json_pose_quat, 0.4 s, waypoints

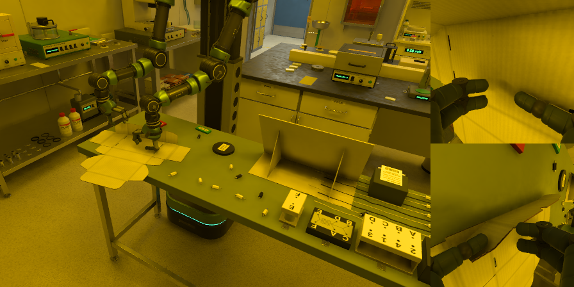R 479 -209 908, -15 70 -70, -14 69 71, 34, tips 0 -26 130, 12 25 130, -12 25 130. L 535 -45 863, 9 -53 -84, -10 84 -54, 31, tips 0 23 126, 12 -25 130, -12 -25 130. Base. Camera 1391 813 1608, -75 -41 -52, -50 87 4
{"right": {"position": [0.479, -0.209, 0.908], "rotation": [0.042, 0.095, -0.918, -0.384], "gripper": 0.034, "thumb": [0.000, -0.026, 0.130], "index": [0.012, 0.025, 0.130], "middle": [-0.012, 0.025, 0.130]}, "left": {"position": [0.535, -0.045, 0.863], "rotation": [0.028, -0.063, 0.958, -0.280], "gripper": 0.031, "thumb": [0.000, 0.023, 0.126], "index": [0.012, -0.025, 0.130], "middle": [-0.012, -0.025, 0.130]}, "base": [0.000, 0.000, 0.000]}

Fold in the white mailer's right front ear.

{"right": {"position": [0.493, -0.150, 0.912], "rotation": [0.041, 0.095, -0.918, -0.383], "thumb": [0.000, -0.027, 0.130], "index": [0.012, 0.025, 0.131], "middle": [-0.012, 0.025, 0.131]}, "left": {"position": [0.525, -0.046, 0.844], "rotation": [0.020, -0.067, 0.954, -0.291], "gripper": 0.055, "thumb": [0.000, 0.049, 0.135], "index": [0.012, -0.025, 0.131], "middle": [-0.012, -0.025, 0.131]}}
